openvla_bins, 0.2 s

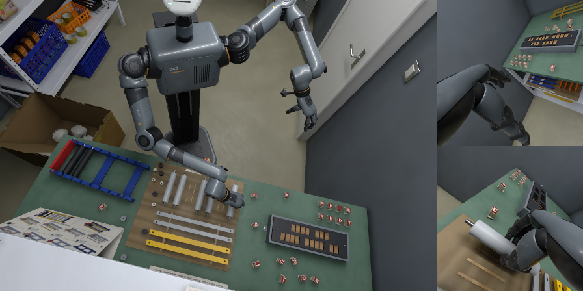R 71 272 1097, -9 42 90, 97 23 -1, 26, tips 17 26 123, 25 68 124, 6 68 125, -13 40 60. L 372 -121 1045, -9 43 90, -69 -68 25, 96, tips 17 13 122, 29 -106 123, 6 -107 125, -18 -107 121. Base. Camera 1178, 9 -43 -90

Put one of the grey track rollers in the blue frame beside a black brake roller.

108 111 105 127 127 130 31 128 128 128 128 128 128 128 128 128 128 128 128 128 128 128 128 128 128 255 128 128 128 128 128 128 128 128 128 128 128 128 128 128 128
